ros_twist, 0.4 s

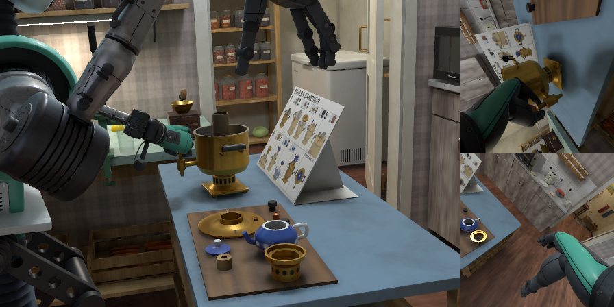R 366 -470 468, 1 0 -100, 100 1 1, 96, tips 15 -12 123, 21 106 124, 4 106 125, -13 107 122, -28 104 102. L 486 357 136, 29 81 -50, -89 42 16, 4, tips 16 -33 124, 16 -59 125, 6 -45 62, -10 -43 56, -22 -42 51. Base. Camera -4 -1128 546, 39 88 -26, 91 -41 -5

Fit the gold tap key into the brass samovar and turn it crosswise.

right_twist: {linear: {x: 0.000, y: 0.000, z: 0.000}, angular: {x: 0.00, y: 0.00, z: 0.00}}
right_gripper: {position: 0.096}
right_thumb: {thumb_x: 0.000, thumb_y: 0.000, thumb_z: 0.000}
right_index: {index_x: 0.000, index_y: 0.000, index_z: 0.000}
right_middle: {middle_x: 0.000, middle_y: 0.000, middle_z: 0.000}
right_ring: {ring_x: 0.000, ring_y: 0.000, ring_z: 0.000}
right_little: {little_x: 0.000, little_y: 0.000, little_z: 0.000}
left_twist: {linear: {x: 0.001, y: 0.001, z: -0.009}, angular: {x: 0.00, y: 0.00, z: 0.00}}
left_gripper: {position: 0.000}
left_thumb: {thumb_x: 0.000, thumb_y: 0.000, thumb_z: 0.000}
left_index: {index_x: 0.000, index_y: 0.000, index_z: 0.000}
left_middle: {middle_x: 0.000, middle_y: 0.000, middle_z: 0.000}
left_ring: {ring_x: 0.000, ring_y: 0.000, ring_z: 0.000}
left_little: {little_x: 0.000, little_y: 0.000, little_z: 0.000}
cmd_vel: {linear: {x: 0.000, y: 0.000}, angular: {z: 0.000}}
